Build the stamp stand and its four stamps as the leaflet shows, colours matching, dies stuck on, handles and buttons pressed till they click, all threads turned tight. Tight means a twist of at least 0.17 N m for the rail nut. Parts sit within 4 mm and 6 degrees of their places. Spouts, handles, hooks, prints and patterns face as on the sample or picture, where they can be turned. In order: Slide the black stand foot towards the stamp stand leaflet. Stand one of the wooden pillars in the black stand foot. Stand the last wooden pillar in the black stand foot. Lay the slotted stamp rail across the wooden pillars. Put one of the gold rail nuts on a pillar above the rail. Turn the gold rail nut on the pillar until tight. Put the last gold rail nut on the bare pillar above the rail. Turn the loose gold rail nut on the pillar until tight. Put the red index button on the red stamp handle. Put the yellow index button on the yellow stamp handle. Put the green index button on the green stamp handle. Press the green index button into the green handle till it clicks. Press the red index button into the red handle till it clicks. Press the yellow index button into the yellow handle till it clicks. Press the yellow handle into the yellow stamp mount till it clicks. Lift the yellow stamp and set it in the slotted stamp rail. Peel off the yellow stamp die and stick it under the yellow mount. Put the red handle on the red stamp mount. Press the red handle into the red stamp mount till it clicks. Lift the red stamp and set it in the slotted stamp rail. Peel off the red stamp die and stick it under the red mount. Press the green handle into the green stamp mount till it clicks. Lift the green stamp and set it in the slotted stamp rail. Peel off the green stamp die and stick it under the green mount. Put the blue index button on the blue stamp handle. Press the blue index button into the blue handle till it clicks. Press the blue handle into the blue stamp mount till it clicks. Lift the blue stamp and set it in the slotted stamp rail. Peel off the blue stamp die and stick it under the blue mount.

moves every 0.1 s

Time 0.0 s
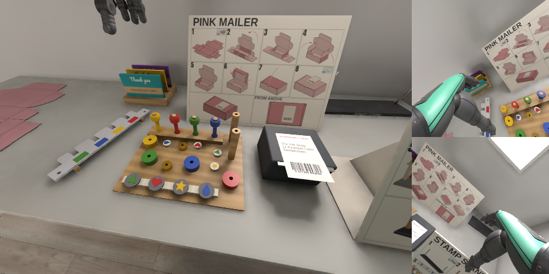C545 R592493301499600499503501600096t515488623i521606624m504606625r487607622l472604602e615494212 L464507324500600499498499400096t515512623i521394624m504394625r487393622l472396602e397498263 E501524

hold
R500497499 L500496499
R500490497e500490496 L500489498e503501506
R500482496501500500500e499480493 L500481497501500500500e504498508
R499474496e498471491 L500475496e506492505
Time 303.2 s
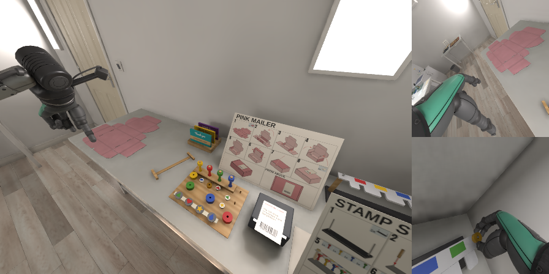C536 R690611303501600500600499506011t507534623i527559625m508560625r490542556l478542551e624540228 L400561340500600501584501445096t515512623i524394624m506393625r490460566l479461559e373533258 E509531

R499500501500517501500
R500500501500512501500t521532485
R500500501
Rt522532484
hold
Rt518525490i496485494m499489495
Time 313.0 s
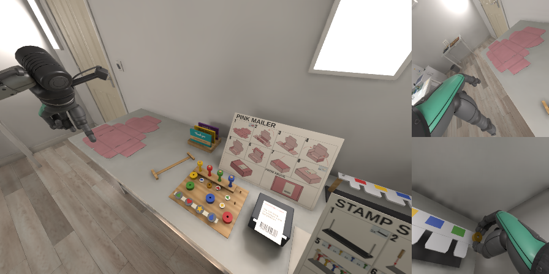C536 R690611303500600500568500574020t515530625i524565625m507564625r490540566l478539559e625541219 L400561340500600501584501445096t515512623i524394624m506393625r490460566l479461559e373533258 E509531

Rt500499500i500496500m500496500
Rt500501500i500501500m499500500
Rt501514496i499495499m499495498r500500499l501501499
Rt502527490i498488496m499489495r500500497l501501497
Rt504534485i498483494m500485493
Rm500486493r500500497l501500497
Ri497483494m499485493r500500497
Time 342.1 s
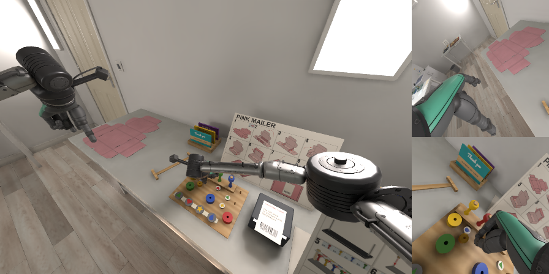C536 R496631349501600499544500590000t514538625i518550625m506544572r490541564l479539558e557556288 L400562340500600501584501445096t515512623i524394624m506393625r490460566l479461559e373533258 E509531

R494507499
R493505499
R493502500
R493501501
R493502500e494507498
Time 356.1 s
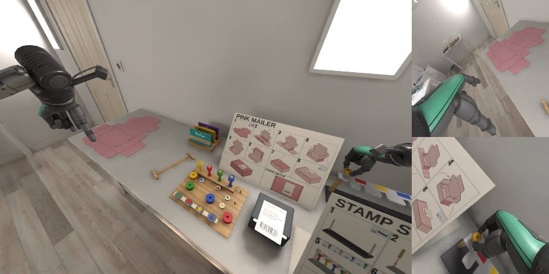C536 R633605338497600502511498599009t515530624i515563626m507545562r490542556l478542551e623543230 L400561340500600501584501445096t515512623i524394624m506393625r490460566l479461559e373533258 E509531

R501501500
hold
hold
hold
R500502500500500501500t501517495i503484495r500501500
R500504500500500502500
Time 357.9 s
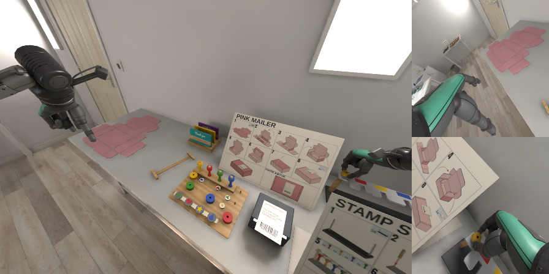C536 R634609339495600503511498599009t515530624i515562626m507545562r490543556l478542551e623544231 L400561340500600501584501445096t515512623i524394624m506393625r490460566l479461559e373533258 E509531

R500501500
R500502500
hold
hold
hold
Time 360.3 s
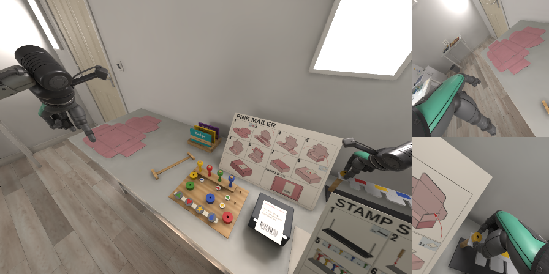C536 R634610339497600505563498577008t514530624i515563626m507545562r490543556l478542551e623544233 L400561340500600501584501445096t515512623i524394624m506393625r490460566l479461559e373533258 E509531

R500502500500521500500
R501502500500520500500
R501502500500519500500t504517495i503484495
R501502500500513500500
hold
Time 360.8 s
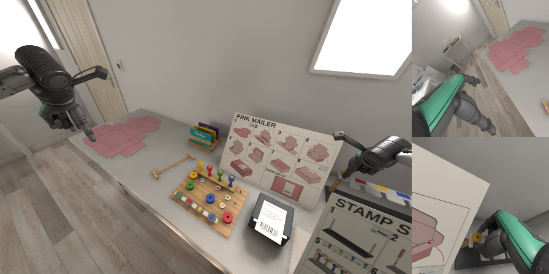C536 R634610339499600506583498556009t514530624i516562626m507545562r490543556l478542551e622546237 L400561340500600501584501445096t515512623i524394624m506393625r490460566l479461559e373533258 E509531

R501502501
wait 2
Rt502509498i501492498
Rt500501500i500499500
Rt500499500i500501500
Rt500499500i500502500
Rt501499500i500502500
Rt501498500i500503500
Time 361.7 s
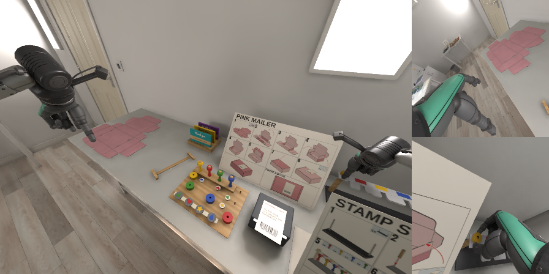C536 R634610339499600505583498555013t514527625i516564626m507545562r490543556l478542551e622546238 L400561340500600501584501445096t515512623i524394624m506393625r490460566l479461559e373533258 E509531

Rt501495500i500506500m500499504r500498503l500498503
Rt501495499i499505499m500499506r500499503l500499503
Rt500498499m499500507r500498506l501498506
Rt500501500m499500506r500500504l501499503
R499499500498496500500m500500505r500500502
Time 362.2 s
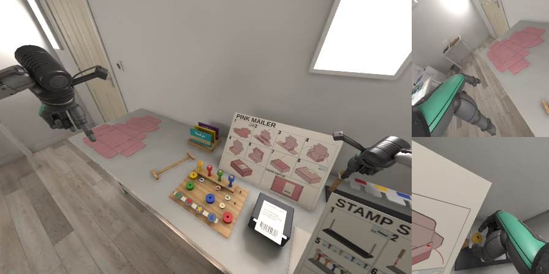C536 R634611339499600506583498555020t515522624i515570625m506544570r490541562l478540556e622546238 L400561340500600501584501445096t515512623i524394624m506393625r490460566l479461559e373533258 E509531

R498497501496490499500m500499504r500500502l500500502
R498496502495478498500m500500502e502493494
R499498501497463499500m500500501r500500502
R500499500500455500500r500500502l500500502
R502499499501457500500m500500501
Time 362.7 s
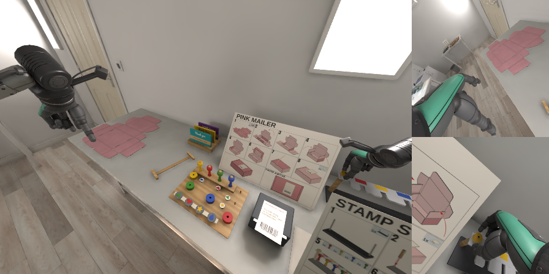C536 R633610339499600499548501588018t515524625i515570625m506543574r490541564l478540558e623544234 L400561340500600501584501445096t515512623i524394624m506393625r490460566l479461559e373533258 E509532

R502498499501460499500r500499501
R501499500501461499500r500499501
R501500500500461500500
R501500500500460500500
R500501500500457500500
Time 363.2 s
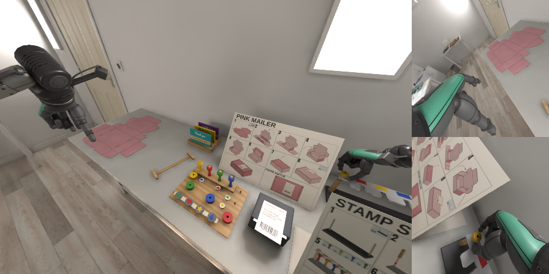C536 R633610339500600499478501598018t515524625i515570625m506543574r490540566l478540559e622546236 L400561340500600501584501445096t515512623i524394624m506393625r490460566l479461559e373533258 E509531

R500500500501456500500
R500500500501462500500
R500500500500472500500
R499500500500485499500
R500500500500495499500
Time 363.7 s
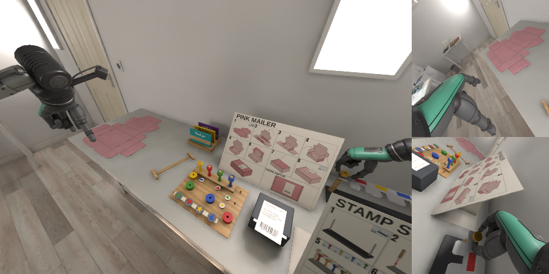C536 R633610339499600500429500570018t515524625i515570625m506543574r490540566l478540559e615550251 L400561340500600501584501445096t515512623i524394624m506393625r490460566l479461559e373533258 E509531

hold
Rt500504500i500498500
Rt500505500i500496500
Rt500505500
Rt500505500i500496500
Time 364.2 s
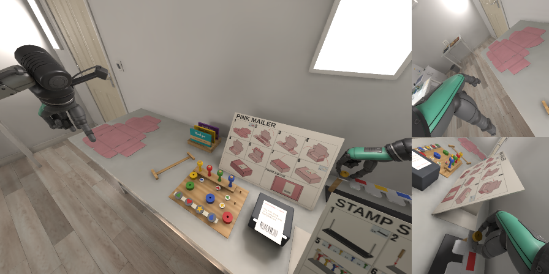C536 R633610339500600500429500570012t515528625i515568625m506543574r490540566l478540559e615550252 L400561340500600501584501445096t515512623i524394624m506393625r490460566l479461559e373533258 E509531

Rt500504500i500501500
Rt500504500
Rt500500499i499500500
Rt500505498i500493499m500500499r500500499
Rt501511496i502487497m500500497r500500497l501500498
Rt501515496i502484496
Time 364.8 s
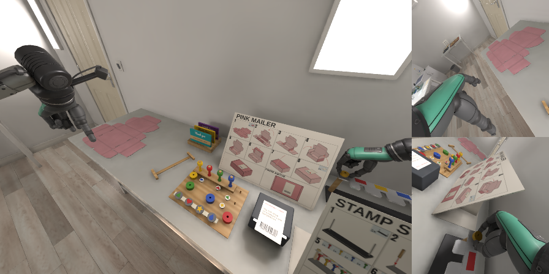C536 R633610339500600500429500570007t515532624i515567625m506543573r490540565l478540559e615550252 L400561340500600501584501445096t515512623i524394624m506393625r490460566l479461559e373533258 E509531

R500499500500502500500t501514496m500500497r500500497l501501497
R500499499500508500500m500500497r500500497e507495491
R500499499500517500500m500500497r500500497l500500498
R500499499500531500500m500500497r500500497l500500498
R500499500500542501500m500500497r500500497l500500498
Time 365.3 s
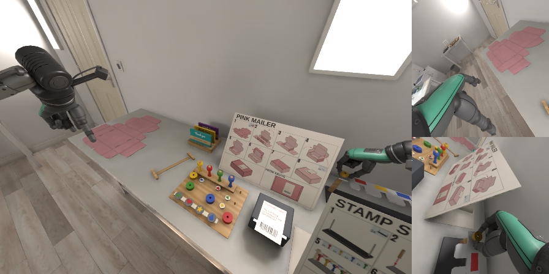C536 R633610339500600499448501585007t515533624i515566625m507543568r490540560l479540555e619548243 L400561340500600501584501445096t515512623i524394624m506393625r490460566l479461559e373533258 E509531

R500498500501543501500
R500498500501541501500m500500497r500501498l500501498
R499499501501539501500
R499499501500538501500
R499499501500539500500t502515495i502487496m500501498r499501499l500501498
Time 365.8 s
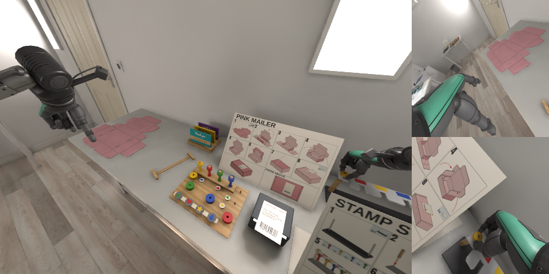C536 R633610339499600499519501598007t514532624i515565625m507543564r491541557l478541552e623544232 L400561340500600501584501445096t515512623i524394624m506393625r490460566l479461559e373533258 E509531

R500499501500542500500
R500499501500547500500e496499516
R501499501500545500500t504515495i502488496r500502499
R501499501500537500500
R501499501500523500500
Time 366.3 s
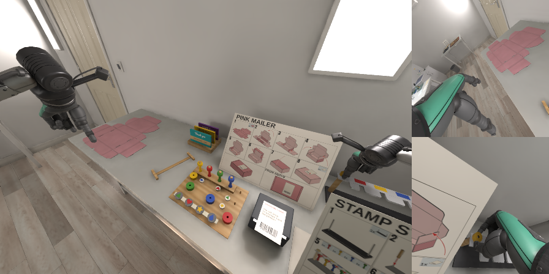C536 R633610339499600501580500560008t514531624i515564625m507544563r490543556l478542551e621545239 L400562340500600501584501445096t515512623i524394624m506393625r490460566l479461559e373533258 E509531

R501499501499511500500
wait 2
Rt504511497i501493498
Rt501503499i500498499
Rt500499500i500501500
Rt500499500i500501500
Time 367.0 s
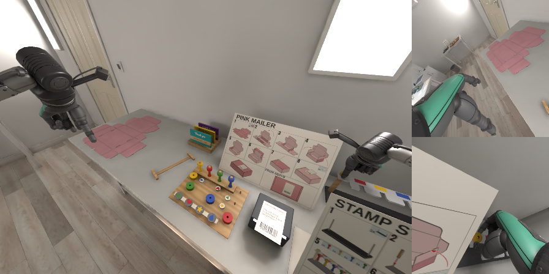C536 R633610339500600501585500552010t513529624i515565625m507544563r490543556l478542551e621545241 L400562340500600501584501445096t515512623i524394624m506393625r490460566l479461559e373533258 E509531

Rt500499500i500502500
Rt501499500i500503500
Rt501498500i500503500
Rt501498499i500501500
Rt500499500
Rt501497500i500501500m500499505r500498504l500498504
